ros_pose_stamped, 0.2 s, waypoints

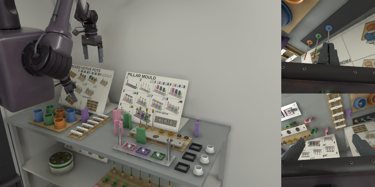R 472 85 421, 0 0 -100, 0 100 0, 110. L 519 385 91, 26 -17 -95, 55 83 0, 2. Base. Camera -325 -970 729, 69 63 -37, 67 -75 -3
right_pose: {position: {x: 0.4717, y: 0.0852, z: 0.4209}, orientation: {x: 0.000, y: -1.000, z: 0.001, w: 0.001}}
right_gripper: {position: 0.1100}
left_pose: {position: {x: 0.5193, y: 0.3848, z: 0.0907}, orientation: {x: 0.284, y: 0.946, z: -0.046, w: 0.151}}
left_gripper: {position: 0.0018}
base: {forward: 0.0000, left: 0.0000, turn_left: 0.000}

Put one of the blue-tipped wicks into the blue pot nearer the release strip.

right_pose: {position: {x: 0.4718, y: 0.0854, z: 0.4209}, orientation: {x: 0.000, y: -1.000, z: 0.002, w: 0.001}}
left_pose: {position: {x: 0.5193, y: 0.3850, z: 0.0970}, orientation: {x: 0.284, y: 0.946, z: -0.046, w: 0.151}}
left_gripper: {position: 0.0000}
base: {forward: 0.0001, left: -0.0001, turn_left: 0.000}
